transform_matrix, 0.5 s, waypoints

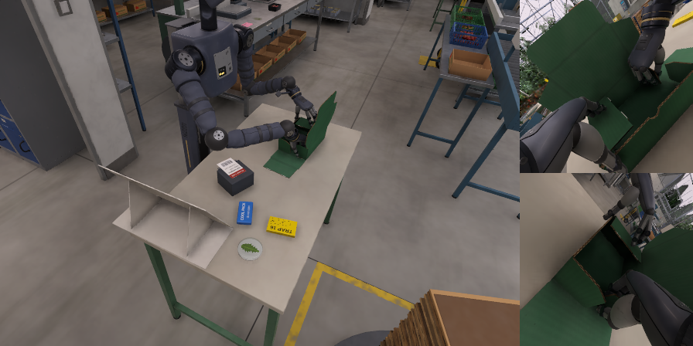R 537 18 820, 21 0 -98, 7 100 1, 0, tips 17 39 123, 23 51 125, 4 50 125, -12 48 121, -28 47 109. L 477 207 876, 24 -7 -97, -92 28 -25, 96, tips 16 11 123, 22 -105 125, 3 -107 125, -13 -107 121, -28 -104 103. Base. Camera 913 -1082 1721, -35 65 -68, 86 50 4
right matrix: -0.974 0.071 0.214 0.537 0.072 0.997 -0.002 0.018 -0.214 0.013 -0.977 0.820; gripper: 0.000; thumb: 0.017 0.039 0.123; index: 0.023 0.051 0.125; middle: 0.004 0.050 0.125; ring: -0.012 0.048 0.121; little: -0.028 0.047 0.109
left matrix: -0.293 -0.924 0.244 0.477 -0.956 0.285 -0.069 0.207 -0.006 -0.254 -0.967 0.876; gripper: 0.096; thumb: 0.016 0.011 0.123; index: 0.022 -0.105 0.125; middle: 0.003 -0.107 0.125; ring: -0.013 -0.107 0.121; little: -0.028 -0.104 0.103
base: 0.000 0.000 0.000

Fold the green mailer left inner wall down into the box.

right matrix: -0.976 0.069 0.207 0.535 0.068 0.998 -0.012 0.016 -0.207 0.002 -0.978 0.810; gripper: 0.001; thumb: 0.017 0.064 0.112; index: 0.020 0.037 0.119; middle: 0.004 0.046 0.122; ring: -0.011 0.047 0.120
left matrix: -0.635 -0.768 0.086 0.468 -0.773 0.631 -0.067 0.228 -0.002 -0.109 -0.994 0.873; thumb: 0.015 0.013 0.123; index: 0.021 -0.106 0.124; middle: 0.004 -0.106 0.126; little: -0.028 -0.105 0.102
